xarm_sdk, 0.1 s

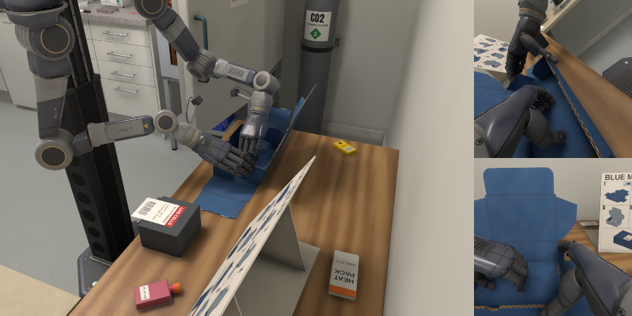R 450 19 865, 27 56 -78, 94 -31 10, 96, tips 15 -28 114, 23 122 114, 3 124 115, -13 122 112, -28 117 92. L 453 139 817, 0 0 -100, 0 100 0, 54, tips 16 -13 124, 21 -85 125, 4 -79 124, -12 -81 122, -28 -83 109. Base. Camera 841 -853 1507, -33 76 -56, 92 39 -1
right.set_servo_cartesian([450.5, 19.1, 865.1, 172.7, -38.0, 76.2])
right.set_gripper_position(850)
right.move_thumb(14.7, -28.3, 113.6)
right.move_index(22.6, 121.5, 113.9)
right.move_middle(3.2, 123.8, 114.7)
right.move_ring(-12.7, 122.2, 111.7)
right.move_little(-28.3, 117.4, 92.0)
left.set_servo_cartesian([453.1, 138.9, 816.7, 179.9, 0.3, 179.8])
left.set_gripper_position(479)
left.move_thumb(15.7, -12.7, 123.9)
left.move_index(21.1, -85.1, 124.7)
left.move_middle(4.3, -78.6, 124.4)
left.move_ring(-12.5, -80.9, 122.0)
left.move_little(-27.6, -82.9, 109.1)
base.move(0.0, 0.0, 0.0)

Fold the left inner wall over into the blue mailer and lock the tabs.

right.set_servo_cartesian([451.5, 19.8, 863.1, 173.3, -37.9, 75.8])
right.move_thumb(15.4, -27.3, 113.6)
right.move_index(19.0, 122.1, 114.0)
right.move_middle(4.7, 120.3, 115.7)
right.move_ring(-12.7, 122.3, 111.7)
right.move_little(-28.5, 118.7, 90.7)
left.set_servo_cartesian([451.6, 140.6, 807.7, 179.9, 0.0, 179.7])
left.set_gripper_position(397)
left.move_thumb(15.7, -20.6, 123.8)
left.move_index(21.0, -79.7, 124.9)
left.move_middle(4.3, -79.1, 124.5)
left.move_ring(-12.5, -80.7, 121.9)
